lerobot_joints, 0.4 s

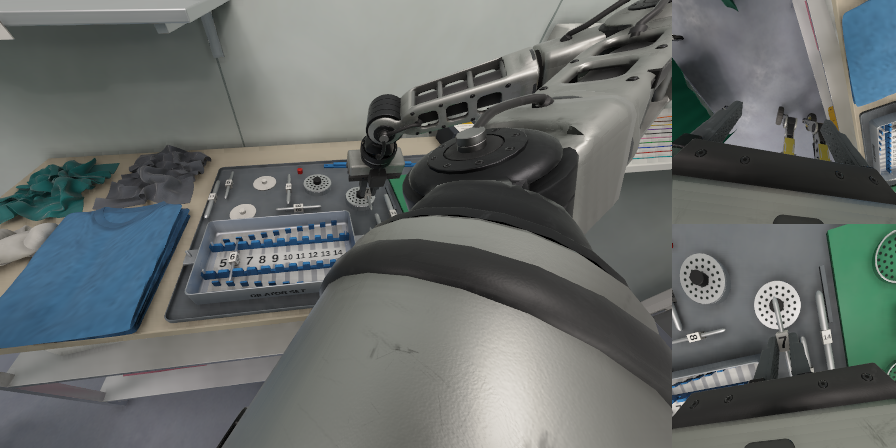R joints 62 118 -85 130 -111 61 76, 238 -499 87, 16 -23 -96, -81 -58 0, 15. L joints 105 46 -90 85 -80 101 -140, 492 254 256, 0 0 -100, 0 -100 0, 110. Torso joints 414. Base. Head -60 48. Camera 79 -68 466, 34 -58 -74, -87 -50 0
{"right_j1.pos": 61.7, "right_j2.pos": 117.5, "right_j3.pos": -85.3, "right_j4.pos": 130.0, "right_j5.pos": -110.7, "right_j6.pos": 61.1, "right_j7.pos": 75.8, "right_grip.pos": 14, "left_j1.pos": 104.9, "left_j2.pos": 45.8, "left_j3.pos": -90.2, "left_j4.pos": 85.3, "left_j5.pos": -80.4, "left_j6.pos": 101.2, "left_j7.pos": -139.6, "left_grip.pos": 100, "t1.pos": 414.4, "forward.pos": 0.0, "left.pos": 0.0, "turn_left.pos": 0.0, "pan.pos": -60.0, "tilt.pos": 47.9}

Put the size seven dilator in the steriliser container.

{"right_j1.pos": 61.2, "right_j2.pos": 98.9, "right_j3.pos": -78.6, "right_j4.pos": 135.8, "right_j5.pos": -115.9, "right_j6.pos": 76.6, "right_j7.pos": 96.5, "right_grip.pos": 12, "left_j1.pos": 104.9, "left_j2.pos": 45.8, "left_j3.pos": -90.2, "left_j4.pos": 85.2, "left_j5.pos": -80.4, "left_j6.pos": 101.2, "left_j7.pos": -139.6, "left_grip.pos": 100, "t1.pos": 414.4, "forward.pos": 0.0, "left.pos": 0.1, "turn_left.pos": 0.0, "pan.pos": -60.0, "tilt.pos": 47.9}
